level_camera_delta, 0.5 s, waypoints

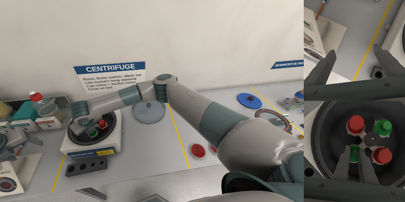R -336 610 357, -28 93 23, 65 0 76, 19. L -548 544 220, -23 94 25, 75 1 67, 90. Base. Head -18 46. Camera 743, 0 72 69, 100 0 0

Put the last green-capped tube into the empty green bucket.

R500501500500501500515 L500500500 B500500500
